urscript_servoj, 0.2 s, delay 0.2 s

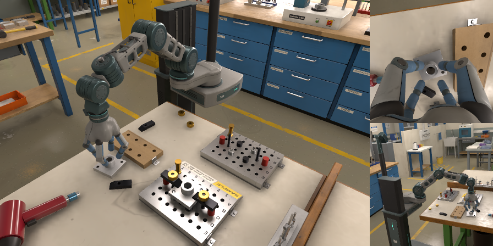R joints 94 -19 45 68 1 67 -119, 169 -638 63, 0 0 -100, 72 69 0, 53, tips 0 -36 157, 36 0 157, 0 36 157, -36 0 157. Torso joints 582. Base. Camera 838 -917 703, -57 56 -60, 70 72 0
servoj([1.6479, -0.3317, 0.7892, 1.1865, 0.0088, 1.1688, -2.0845])
rq_move(171)
set_thumb([0.000, -0.036, 0.157])
set_index([0.036, 0.000, 0.157])
set_middle([0.000, 0.036, 0.157])
set_ring([-0.036, 0.000, 0.157])
set_torso([0.582])
set_base([0.000, 0.000, 0.0000])

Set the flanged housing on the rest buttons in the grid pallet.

servoj([1.6466, -0.3267, 0.8091, 1.1826, 0.0073, 1.1530, -2.0861])
rq_move(172)
set_index([0.035, 0.000, 0.157])
set_middle([0.000, 0.035, 0.157])
set_base([0.000, 0.000, 0.0001])
